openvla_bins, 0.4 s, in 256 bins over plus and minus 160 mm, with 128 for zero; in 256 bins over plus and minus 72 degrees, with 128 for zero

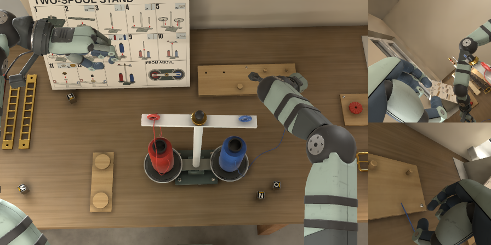R 301 -89 1230, 1 35 94, 75 -62 23, 8, tips 15 24 91, 15 54 92, 6 36 62, -8 34 55. L -144 -112 814, 63 38 67, -77 24 59, 9, tips 14 -24 91, 15 -55 91, 5 -37 62, -8 -34 55. Base. Camera 1935, -1 -35 -94

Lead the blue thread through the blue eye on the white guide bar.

128 129 127 128 119 101 26 128 128 128 128 128 128 128 128 128 128 128 128 128 128 128 128 128 128 29 128 128 128 128 128 128 128 128 128 128 128 128 128 128 128
